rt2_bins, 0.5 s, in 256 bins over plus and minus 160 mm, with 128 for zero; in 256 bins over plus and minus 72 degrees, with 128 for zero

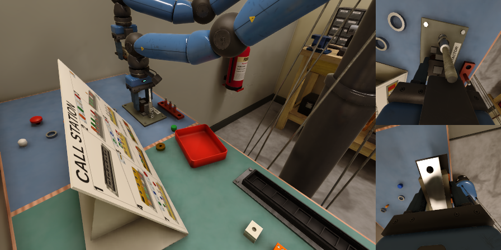R 677 -294 157, 0 0 -100, -74 -67 0, 58. L 577 -81 37, 0 0 -100, -74 -67 0, 45. Base. Camera 404 579 440, -1 -80 -60, -100 -2 5

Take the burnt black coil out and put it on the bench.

0 128 128 128 128 128 128 125 128 128 143 128 128 128 159 128 128 128
